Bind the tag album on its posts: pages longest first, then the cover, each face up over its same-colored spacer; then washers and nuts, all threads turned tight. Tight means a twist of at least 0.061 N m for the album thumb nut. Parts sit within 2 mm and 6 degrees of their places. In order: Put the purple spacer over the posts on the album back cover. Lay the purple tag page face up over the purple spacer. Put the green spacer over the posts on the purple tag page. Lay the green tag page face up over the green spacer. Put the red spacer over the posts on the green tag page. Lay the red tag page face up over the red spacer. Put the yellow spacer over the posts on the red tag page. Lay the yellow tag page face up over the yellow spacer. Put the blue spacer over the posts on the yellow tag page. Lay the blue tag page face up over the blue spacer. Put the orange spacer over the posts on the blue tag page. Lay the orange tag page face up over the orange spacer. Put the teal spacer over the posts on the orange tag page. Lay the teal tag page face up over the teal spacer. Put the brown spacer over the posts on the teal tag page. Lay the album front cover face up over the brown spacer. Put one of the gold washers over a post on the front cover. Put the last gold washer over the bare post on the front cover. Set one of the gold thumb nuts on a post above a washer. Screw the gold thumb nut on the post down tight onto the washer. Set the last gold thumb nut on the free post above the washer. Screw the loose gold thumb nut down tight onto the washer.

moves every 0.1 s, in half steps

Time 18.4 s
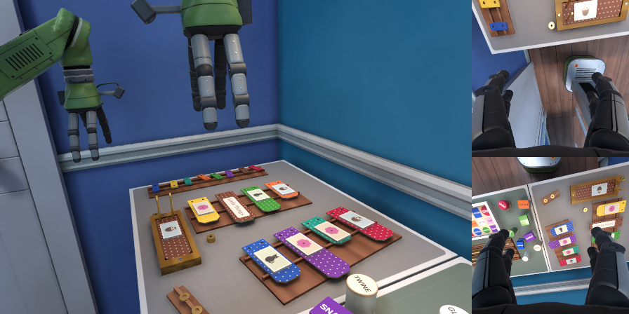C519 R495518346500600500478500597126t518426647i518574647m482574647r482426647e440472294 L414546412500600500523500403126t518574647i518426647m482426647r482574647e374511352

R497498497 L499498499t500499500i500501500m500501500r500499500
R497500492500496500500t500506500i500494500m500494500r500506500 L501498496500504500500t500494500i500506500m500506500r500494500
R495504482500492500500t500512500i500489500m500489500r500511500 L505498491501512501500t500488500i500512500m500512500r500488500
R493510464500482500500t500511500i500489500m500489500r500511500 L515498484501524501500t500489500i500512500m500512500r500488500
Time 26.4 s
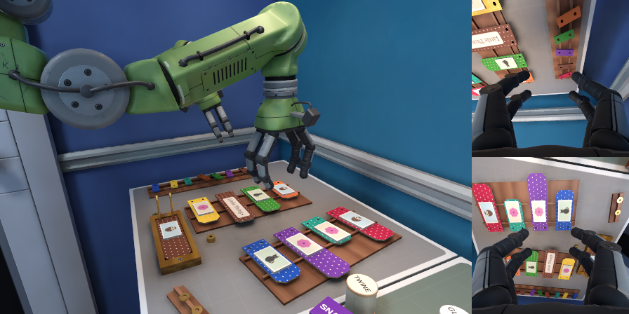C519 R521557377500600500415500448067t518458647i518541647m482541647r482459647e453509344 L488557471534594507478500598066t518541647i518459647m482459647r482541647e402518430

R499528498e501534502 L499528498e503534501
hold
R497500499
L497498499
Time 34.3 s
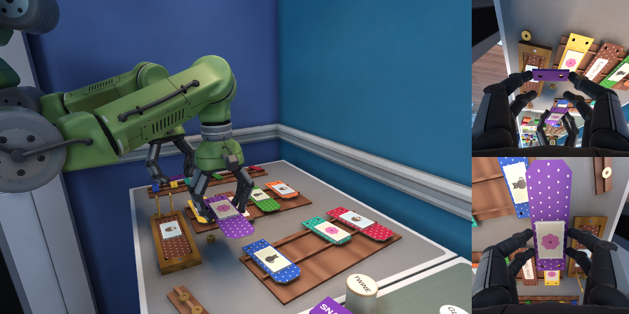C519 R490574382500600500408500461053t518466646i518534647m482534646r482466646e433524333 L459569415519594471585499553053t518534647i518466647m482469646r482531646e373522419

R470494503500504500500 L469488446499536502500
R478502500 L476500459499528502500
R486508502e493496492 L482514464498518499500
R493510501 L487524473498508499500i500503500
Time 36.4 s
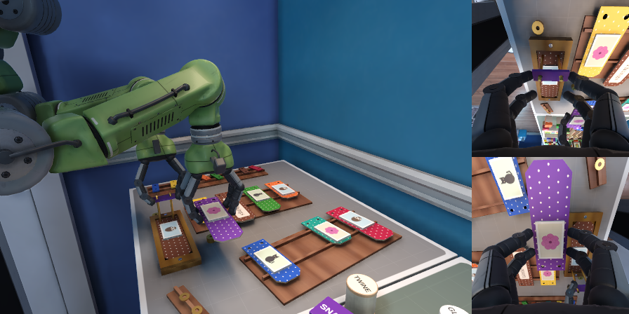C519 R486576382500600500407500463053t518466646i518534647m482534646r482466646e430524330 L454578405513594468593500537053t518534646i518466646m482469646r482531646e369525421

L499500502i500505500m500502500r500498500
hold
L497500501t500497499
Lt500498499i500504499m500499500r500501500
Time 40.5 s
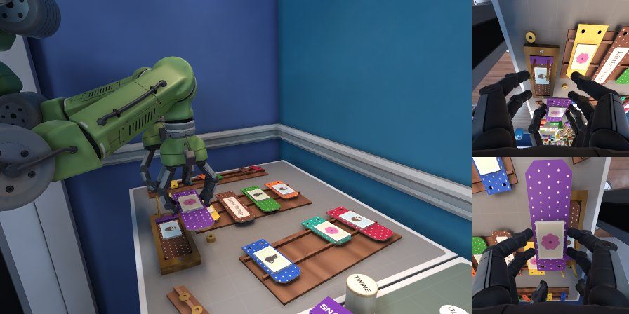C519 R471574389500600500407500463053t518466646i518534647m482534646r482466646e430527326 L457572414516594469590500544064t518540647i518459647m482460646r482539646e373525419

R467494517 L528498559501434507500
R468494515 L532508570502432505500
R470496514 L534516582504430506500
R473496513 L536520592504432506500
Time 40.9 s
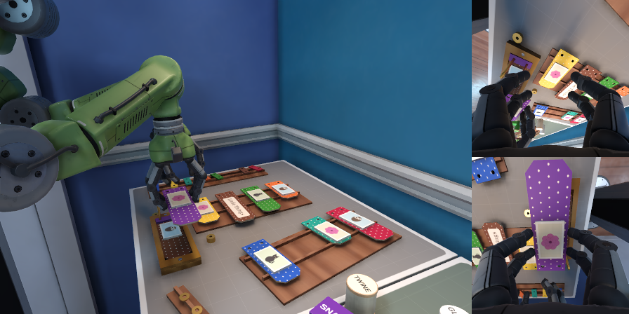C519 R465573393500600500407500463053t518466646i518534647m482534646r482466646e432528326 L464573428523595480559503581064t518540647i518460647m482460646r482539646e377528419

R476496512 L538522598504432506500
R478496513 L538524598502432505500
R478498511 L538522598504432506500
R481498511 L535522599504432506500
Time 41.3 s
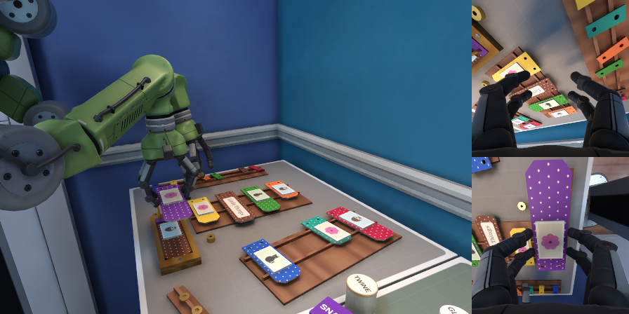C519 R460572395500600500407500463053t518466646i518534647m482534646r482466646e433528326 L472578449525596492514504599064t518540647i518460647m482460646r482540646e387532422

R485500508 L535522599504432504500
R486504506 L533522598504432504500
R489508504 L531522594504434506500
R493510501 L528520586502440505500
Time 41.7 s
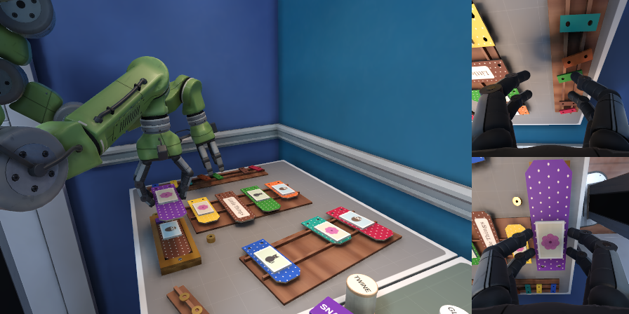C519 R458573397500600500407500463053t518466646i518534647m482534646r482466646e434529326 L479583469521598505467502594064t518540647i518460647m482460646r482540646e399534429

R496508500 L522516567503450504500
R498506499 L516512548504462502500
R498504499 L507514526504480502500
L504514511
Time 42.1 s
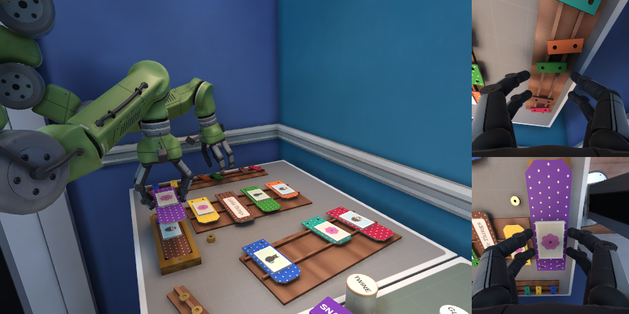C519 R457575397500600500407500463053t518466646i518534647m482534646r482466646e433530326 L482586481517598512442500581064t518540647i518460647m482460646r482540646e406534434

hold
L500502500501500498500
hold
hold
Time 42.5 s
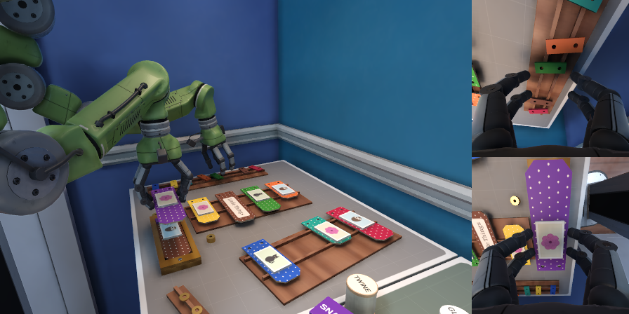C519 R457575397500600500407500463053t518466646i518534647m482534646r482466646e433530326 L483587481517598512442500581064t518540647i518460647m482460646r482540646e406534434

R498508499e498494499 L496506498500500500500e498488499
R498516499e499492497 L496514498e498492499
R499520497 L496520498500498500500
R499524497500498500500 L497522496
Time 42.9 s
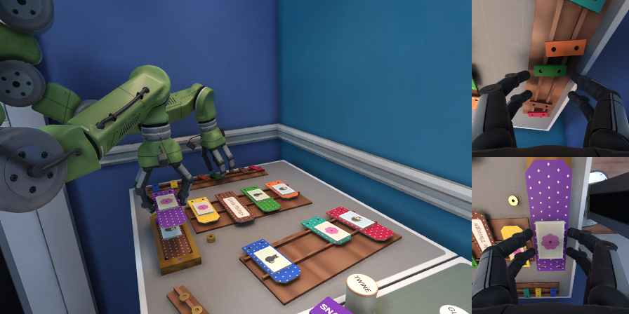C519 R457577397500600500407500463053t518466646i518534647m482534646r482466646e433529325 L482590481517598512441500581064t518540647i518460647m482460646r482540646e406533433

R498518499 L499518497
R498512499 L498514499
L498506499
hold
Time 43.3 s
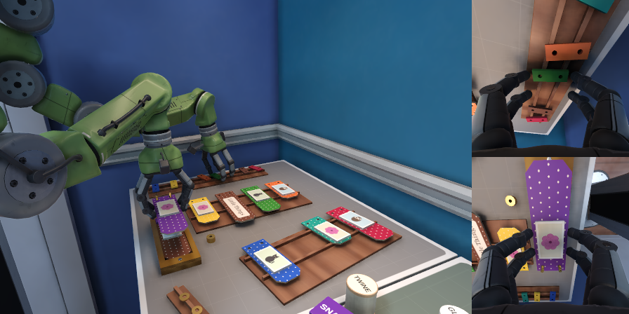C519 R457580397500600500408500462053t518466646i518534647m482534646r482466646e433530325 L482593481517598512441500581064t518540647i518460647m482460646r482540646e406534433

hold
hold
R498512499e499494497 Lt500495500i500505500m500505501r500495501e502488501
R498526499e499502497 Le500486500
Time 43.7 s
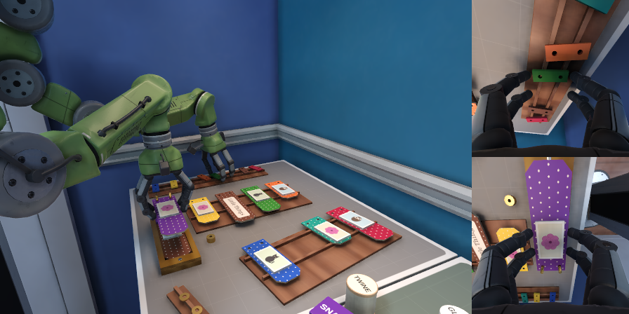C519 R457582397500600500408500462053t518466646i518534647m482534646r482466646e433530325 L482593481517598512441500581059t518537647i518462647m482462647r482538647e406534433

R499542497 Lt500495500i500505500m500505500r500495500
R499550497 L498502499
R498538499 Lt500496499i500505499m500505499r500495499
R498524499500502500500
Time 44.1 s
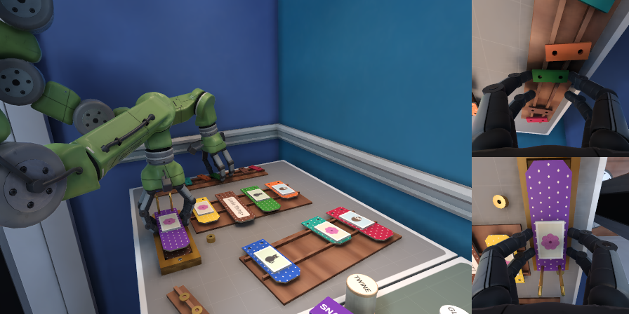C519 R457590397500600500408500462053t518466646i518534647m482534646r482466646e433533324 L482593481517598512441500581053t518534647i518465646m482467646r482533646e406533433

R498510499
Lt500497500i500505500m500502500r500498500
Li500504500m500501500r500499500
Li500503500m500499500r500501500
Rt500502500i500497499m500497500 L498496499t500498500
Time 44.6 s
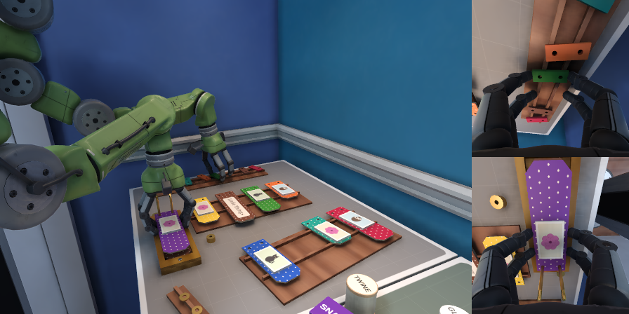C519 R457591397500600500407500463053t518466646i518534647m482534646r482466646e433533324 L482593481517598512441500581053t518534647i518465647m482469646r482531646e406533433

Rt500501500i500499500m500499500r500501500 L498492499i500502500
Rt500499500i500501500m500501500r500499500 L499486497
Rt500499500i500501500m500501500r500498500 L498474495m500499501r500501501
Rt500498500i500502500m500502500r500498500 L496462489500502500500t500499500
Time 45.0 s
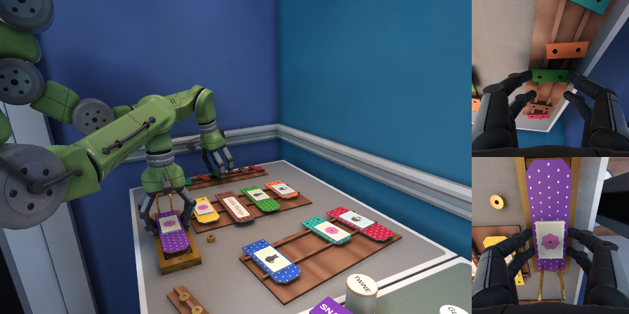C519 R457591397500600500407500463055t518465646i518536647m482536646r482464646e433533324 L482590481517598513441500581053t518534647i518465647m482468646r482532646e406532433

Rt500497500i500503500m500503500r500497500 L490464475500516500500m500499500r500501500
Rt500496500i500504500m500504500r500496500 L484474456500532500500
Ri500504500 L480480438500546500500
Rt500498500 L476480427500552500500
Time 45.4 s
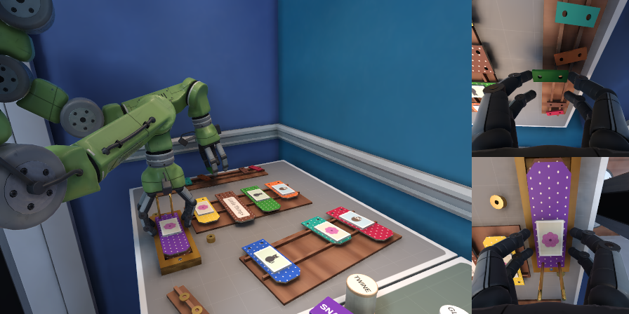C519 R457591397500600500407499463063t518461646i518540647m482539646r482461646e433533324 L479584471520598509462499593053t518534647i518465647m482468646r482532646e401531429

R498490499 L474478419499554502500
R502480501t500499500m500501500 L472478418499554502500
R516468504 L472478418497556501500
R536464509 L471480420498556499500
